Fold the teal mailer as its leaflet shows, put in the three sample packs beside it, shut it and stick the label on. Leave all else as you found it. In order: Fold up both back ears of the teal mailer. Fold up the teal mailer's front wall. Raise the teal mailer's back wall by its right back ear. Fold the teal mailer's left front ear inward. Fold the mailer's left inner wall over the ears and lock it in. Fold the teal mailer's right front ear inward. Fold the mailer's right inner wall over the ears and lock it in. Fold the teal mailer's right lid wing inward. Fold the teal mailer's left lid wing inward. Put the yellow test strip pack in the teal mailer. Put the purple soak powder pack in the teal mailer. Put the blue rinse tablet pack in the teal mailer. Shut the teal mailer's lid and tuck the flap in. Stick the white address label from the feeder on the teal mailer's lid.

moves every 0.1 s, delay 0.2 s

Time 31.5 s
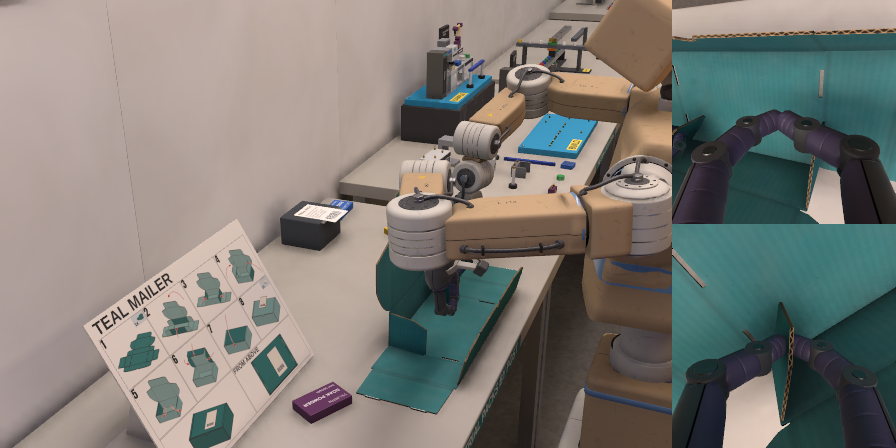C523 R554700631481598497414482452000t500495644i500508646e600609669 L549687577522593528459535416000t500502643i500493646e527615508

L521512455507501495500t500504501i500503499
L515528465511498499500
L506541477513496502500t500502500
L493543488513494505500
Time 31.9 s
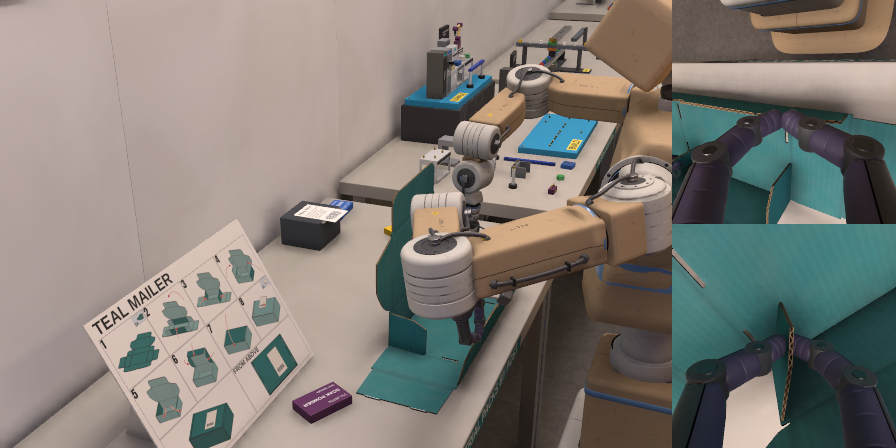C523 R554700631481598497414482452000t500495644i500508646e600610669 L558693556529588539461547421000t500507644i500493647e533622477

L481536498512494506500
L470522507509495505500t500491496i500515492
L465508517505496504500t500482490i500527482
L469501529504498501500t500481489i500528480
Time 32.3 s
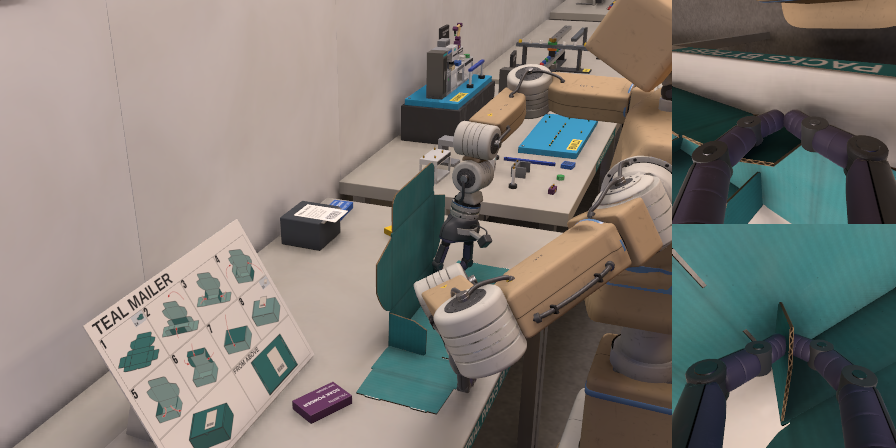C523 R554700631481598497414482452000t500495644i500508646e600610669 L554707554521582553464557426000t500508644i500494646e541630466

L478499537504500498500t500489494i500519488
L490499542504501496500t500496498i500510495
L502499543503502496500t500503501i500499500
L515499539500503496500t500504501
